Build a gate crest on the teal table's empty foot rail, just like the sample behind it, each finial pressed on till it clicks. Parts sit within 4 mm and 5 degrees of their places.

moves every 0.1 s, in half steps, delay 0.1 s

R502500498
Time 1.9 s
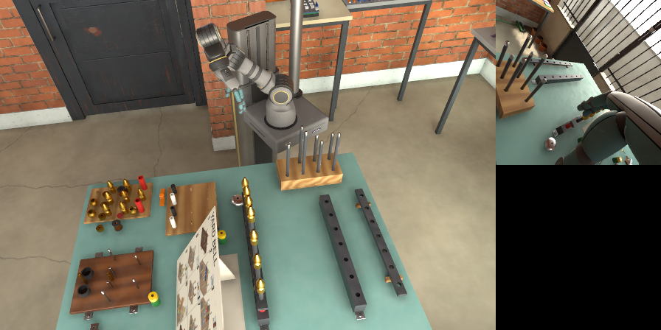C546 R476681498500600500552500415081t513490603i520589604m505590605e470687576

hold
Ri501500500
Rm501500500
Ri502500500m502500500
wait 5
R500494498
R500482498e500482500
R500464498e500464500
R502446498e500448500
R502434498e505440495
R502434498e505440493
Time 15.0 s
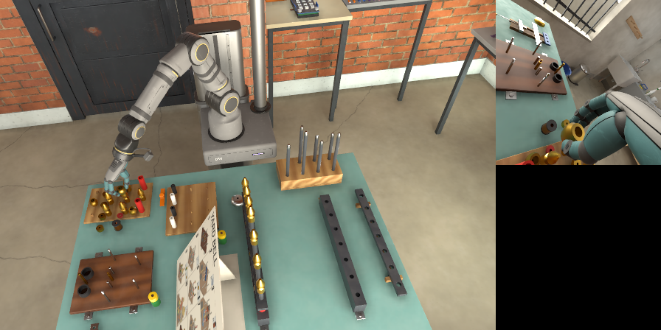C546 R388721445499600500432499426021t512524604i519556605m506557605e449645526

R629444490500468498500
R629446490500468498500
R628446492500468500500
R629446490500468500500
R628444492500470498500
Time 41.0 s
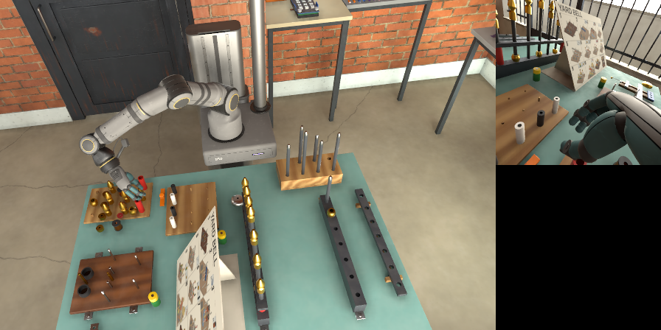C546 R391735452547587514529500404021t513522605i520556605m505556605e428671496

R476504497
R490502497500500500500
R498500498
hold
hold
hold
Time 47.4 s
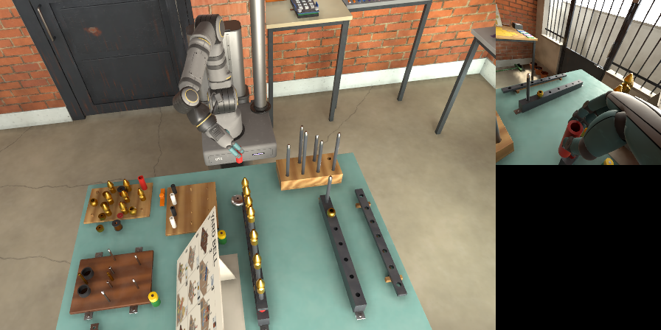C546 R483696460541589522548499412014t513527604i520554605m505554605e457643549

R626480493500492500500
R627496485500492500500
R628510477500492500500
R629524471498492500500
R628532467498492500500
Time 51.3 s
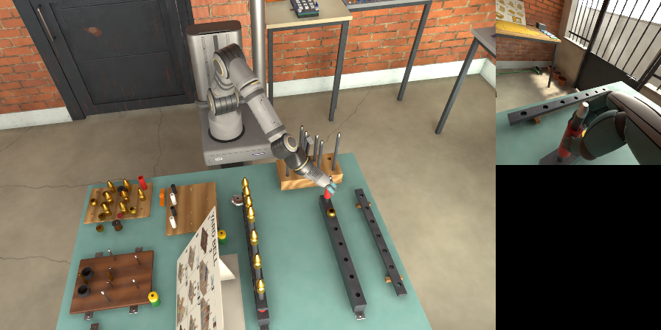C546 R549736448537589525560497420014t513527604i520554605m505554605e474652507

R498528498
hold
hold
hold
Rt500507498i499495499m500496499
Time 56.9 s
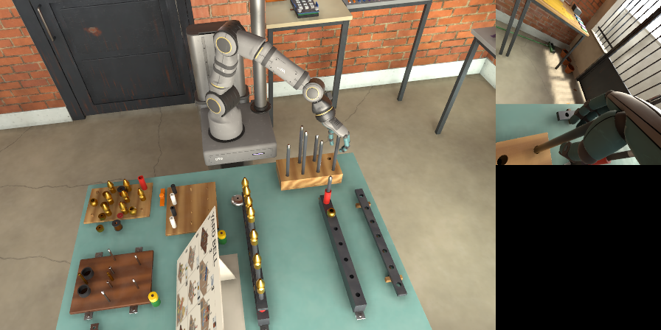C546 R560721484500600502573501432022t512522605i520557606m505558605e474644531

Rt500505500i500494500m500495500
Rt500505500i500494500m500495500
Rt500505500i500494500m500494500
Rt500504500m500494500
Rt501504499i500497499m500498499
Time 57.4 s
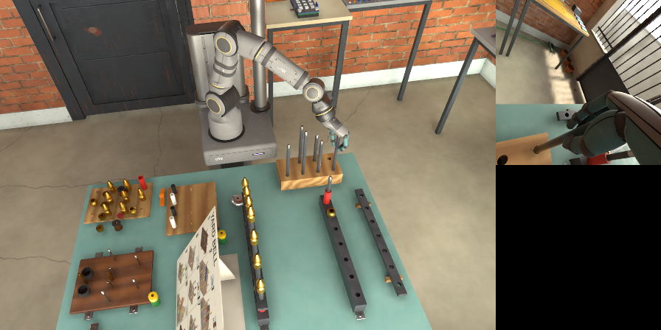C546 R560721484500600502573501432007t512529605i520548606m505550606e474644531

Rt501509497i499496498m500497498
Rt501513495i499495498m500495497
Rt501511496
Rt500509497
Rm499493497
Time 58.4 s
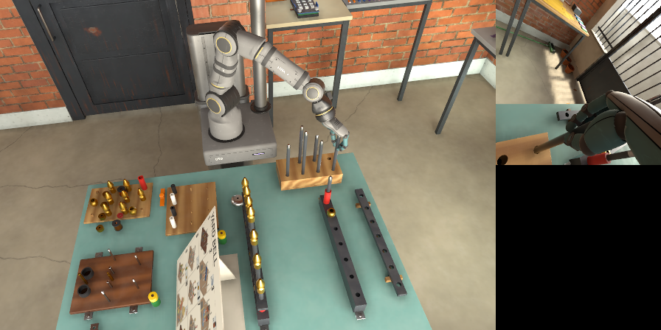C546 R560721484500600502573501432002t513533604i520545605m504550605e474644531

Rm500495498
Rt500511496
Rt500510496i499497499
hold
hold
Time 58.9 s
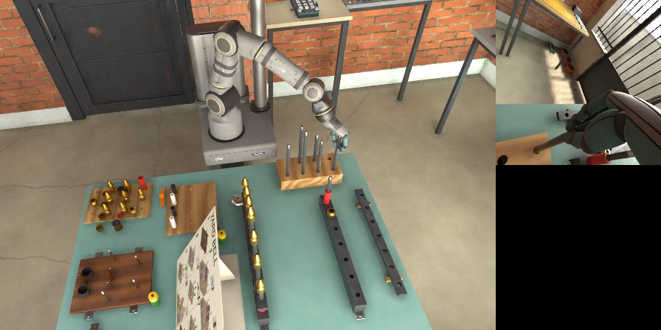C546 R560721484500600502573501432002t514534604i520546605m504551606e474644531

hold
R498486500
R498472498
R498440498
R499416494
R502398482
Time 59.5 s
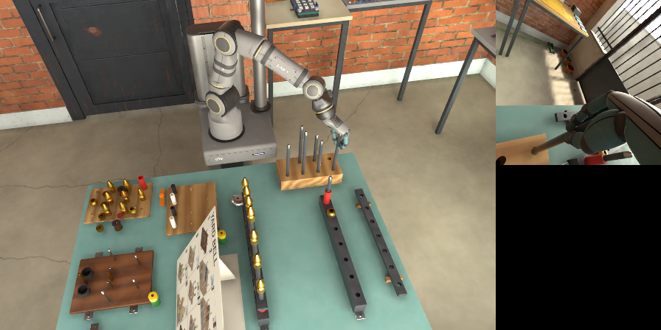C546 R561715484500600502573501432002t514534604i520546605m504551606e472643532

R507400467500502500500
R514418439500504500500
R520442416498506500500
R525460390498508500500
R525472374498510498500
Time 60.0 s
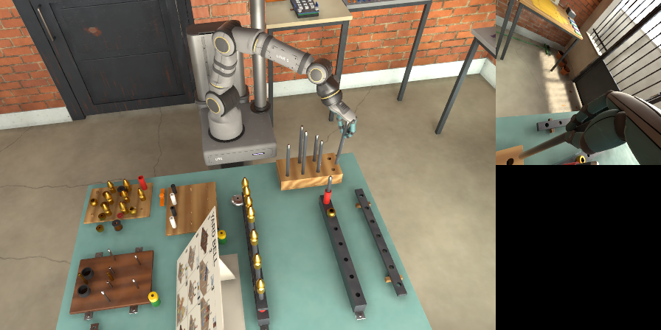C546 R563698473500600502571501430001t514535604i520545605m504552606e476645528

R518484367498512498500
R504498367498512498500
R486514371498510498500
R467528374498510498500
R450540378496510497500
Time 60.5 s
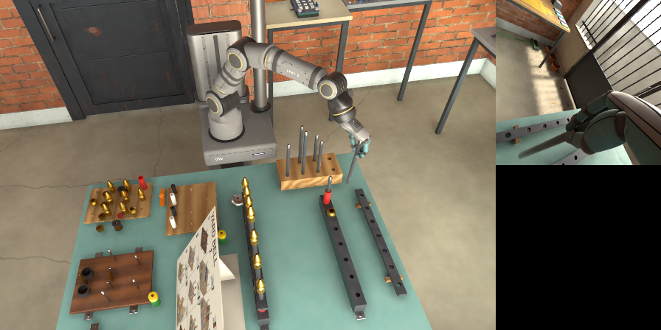C546 R565697447500600501566500425001t514535604i520545605m504552606e486652513

R443548387496510499500
R445546402498508500500
R453540417498506500500
R464528438
R475518460498504500500
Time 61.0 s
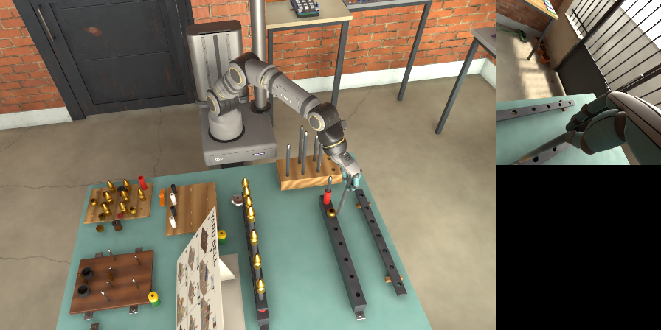C546 R555706425501600500561499421001t514535604i520545605m504552606e486658504

R487508480
hold
hold
hold
hold
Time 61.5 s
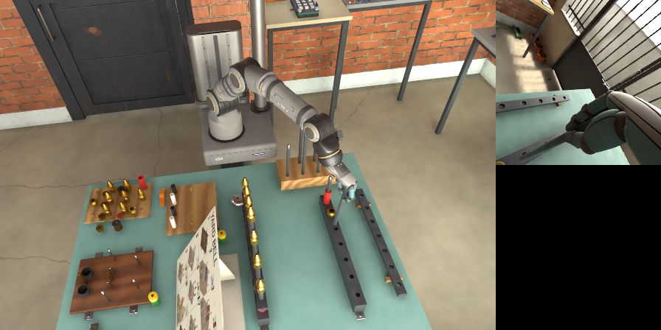C546 R553708421501600499560499420001t514535604i520545605m504552606e486659502

hold
hold
hold
R498496502
hold
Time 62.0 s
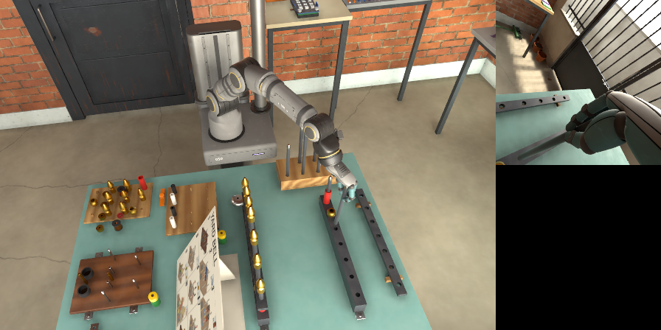C546 R553708421501600499560499420001t514535604i520545605m504552606e486659502

hold
hold
R498498502496500497500
R495498503494500497500
R495498505488500496500
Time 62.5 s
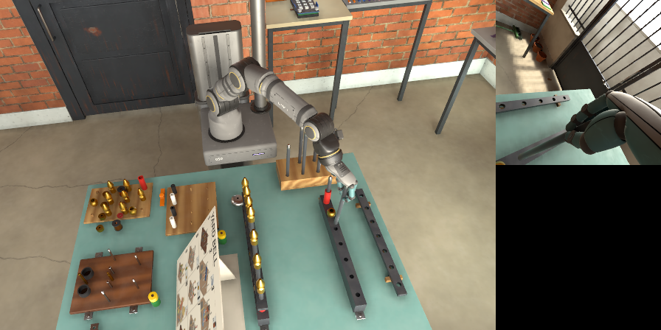C546 R553708421501600498560498420001t514535604i520545605m504552606e485658503

R495498505486500496500
R495498505486500496500
R495496505488500496500
R495496503492500497500
hold
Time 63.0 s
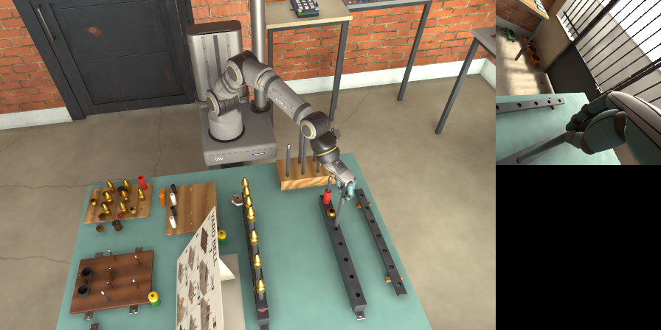C546 R553708422504599489560489421001t514535604i520545605m504552606e484655507

hold
hold
R498504498
R498510498
R497514495
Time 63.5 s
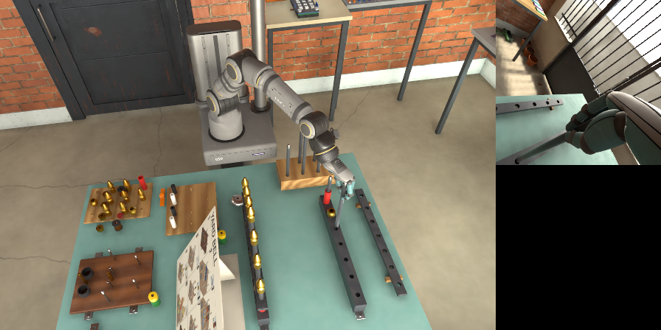C546 R553709422504599488560488421001t514535604i520545605m504552606e484655507

R496514497
R496514497
R498512500
hold
R498502500
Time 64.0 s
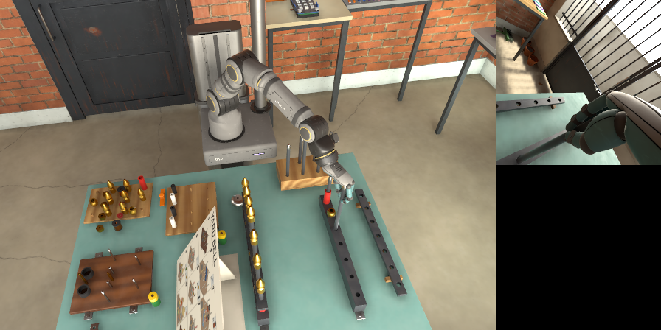C546 R553712422504599488560488421001t514535604i520545605m504552606e484655507

hold
hold
R498506500
R500514500
R500532500
R502542500
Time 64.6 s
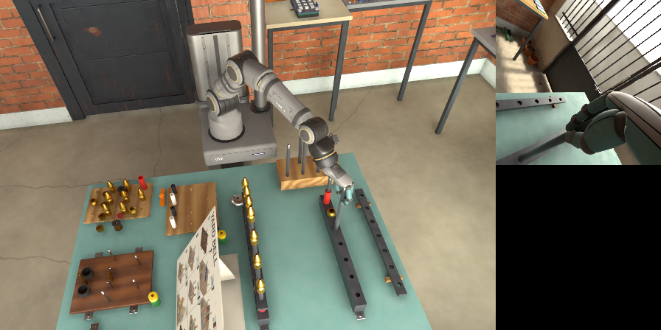C546 R553714422504599488560488421001t514535604i520545605m504552606e484655506

R500542500
R500532500
hold
hold
hold
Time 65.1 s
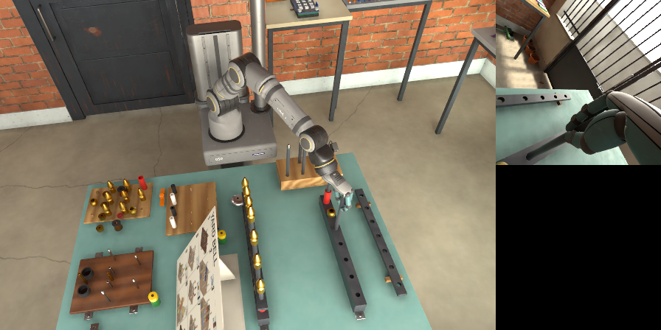C546 R553721422504599488560488421001t514535604i520545605m504552606e485657505

hold
R498500500t500504499i500499500m500497499
Rt500501500i500499500m500499500
Rt500499500i500501500m500501500
Rt500498500i500502500m500502500
Rt500498500i500503500
Rt500497500i500504500m500502500
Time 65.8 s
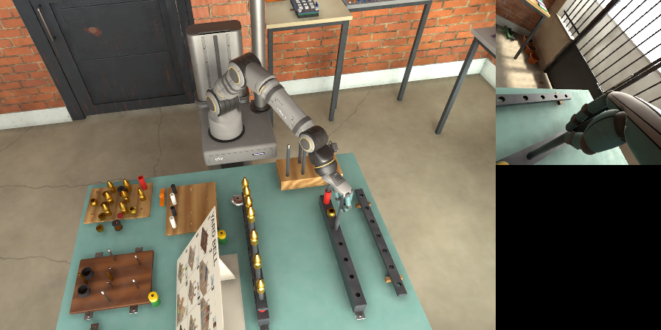C546 R553721422504599488560488421005t514533604i520547605m504554607e486657505

Rt500490500i500510500m500507499
Rt499487500i500513500m501509499
Rt499488500m501505499
hold
hold
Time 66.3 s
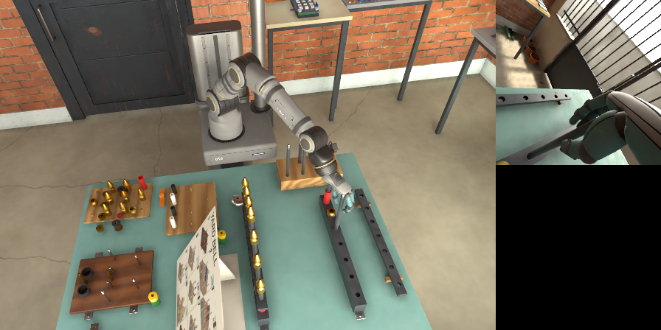C546 R553721422504599488560488421028t513520604i520560605m505562606e486657505

hold
R498490500
R498476500
R498448500
R498416500
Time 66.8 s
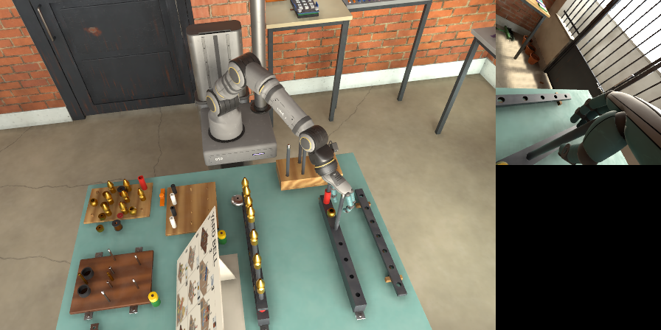C546 R553719422504599488560488421031t513518604i520561605m505562606e485656506

R497398510
R494400529502502500500
R491422561504506501500
R489450593506508501500
R486474619508510501500
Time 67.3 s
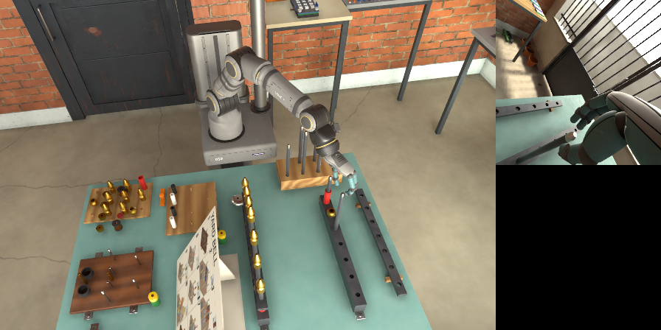C546 R552701428504599489558489420031t513518604i520561605m505562606e481651513

R484488631510512501500
R483494635510512503500
R483496637510512503500
R483496637510510503500
R483496637510512503500
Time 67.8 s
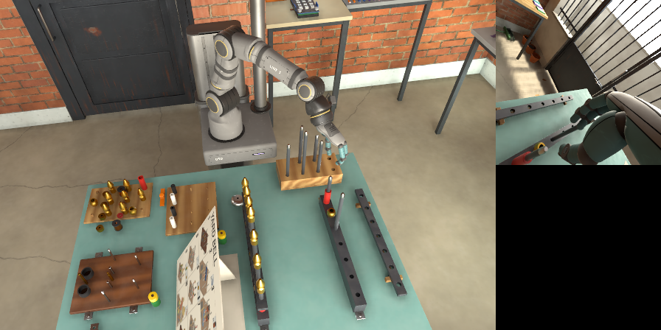C546 R550699455502600495552494415031t513518604i520561605m505562606e471643530

R486502629510510503500
R486514615508510503500
R490526589508508501500
R492534557
R496530528504502501500
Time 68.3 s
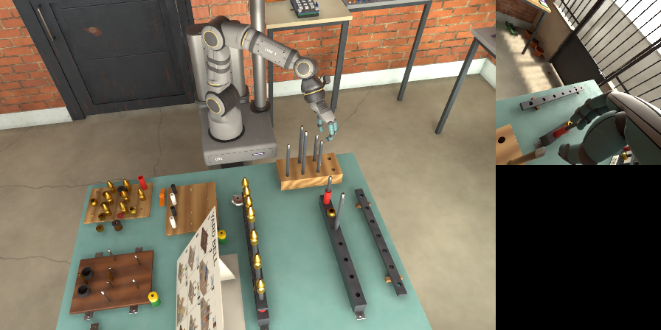C546 R547701480501600500546499411031t513518604i520561605m505562606e463642539

hold
R498508500
hold
hold
hold
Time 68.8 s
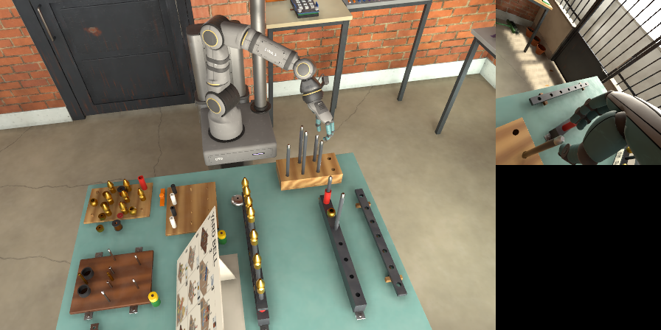C546 R547704482501600501545501411031t513518604i520561605m505562606e463642539

hold
hold
R498500498
R499500496
hold
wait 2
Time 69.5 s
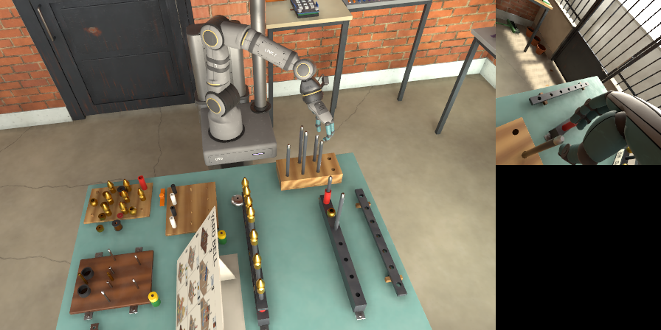C546 R547704482501600501545501411031t513518604i520561605m505562606e463642539

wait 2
R498510500
R498526500
R498552500
R498574498
R498590498498500502500
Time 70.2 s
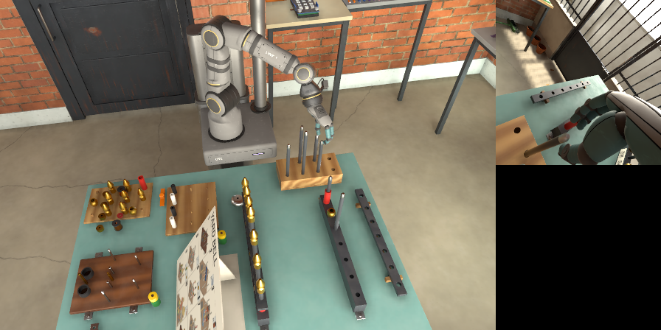C546 R547711482500600501545501411031t513518604i520561605m505562606e465642538

R498594498
R498578498
R498556498
R498528500
R498512500
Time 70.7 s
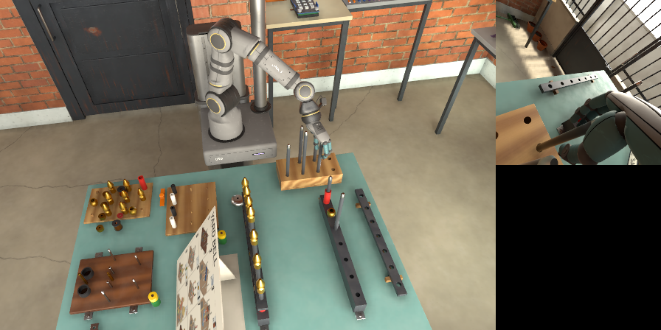C546 R547726482500600500545500411031t513518604i520561605m505562606e470643534

hold
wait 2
R499498496t500502500i500498500m500497499
Rt500504500i500495500m500494499
Rm500495500
Rt500504500i500495500m500496500
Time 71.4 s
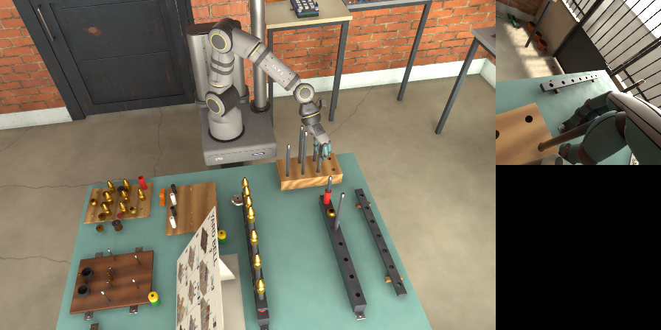C546 R547727482500600500545500411025t513520604i520558605m505558605e470643534

Rt500503500i500495500m500496500
Rt500503500i500495500m500495500
Rt500503500i500495500m500496500
Rt500503500i500495500m500495500
Rt500503500i500495500m500495500
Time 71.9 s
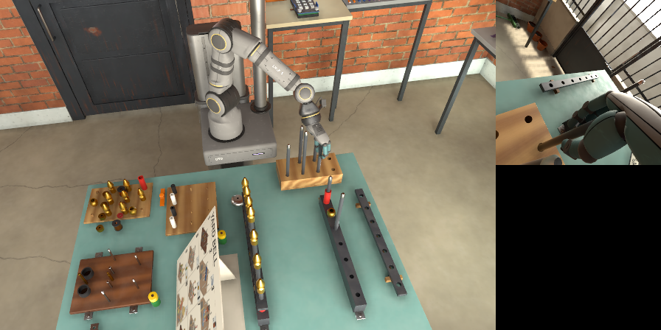C546 R547727482500600500545500411014t513525604i520551605m505551605e470643534

Rt500503500
Rt500504500
Rt500504500
Rt500501500i500499500
Rt500506498i499496499m500496498
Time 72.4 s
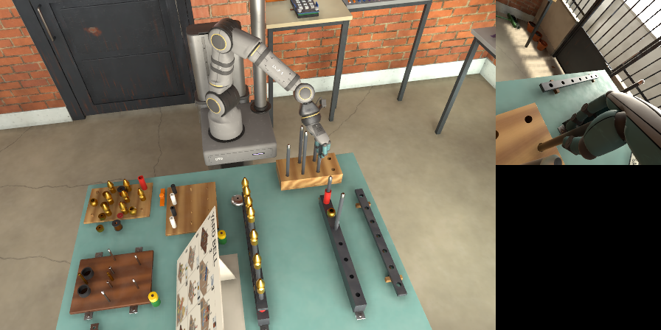C546 R547727482500600500545500411007t513528605i520547605m505548605e470643534

Rt501511496i498493498m500493497
Rt501513495i498493497m500493496
Rt501513495i499493497m499492496
hold
Rt498502501
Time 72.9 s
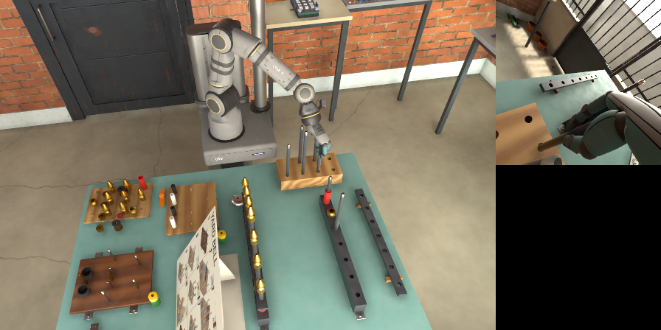C546 R547727482500600500545500411003t513530604i520545605m505546605e470643534

Rt499508498m500493497
Rt500509498i498496499
Rt501511497i499498499
hold
Rt500510498
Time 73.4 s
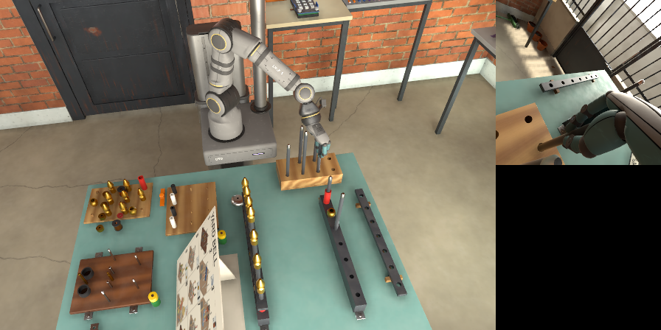C546 R547727482500600500545500411003t513529605i520544605m504546605e470643534

Ri499496499m500495498
hold
hold
hold
R498490498
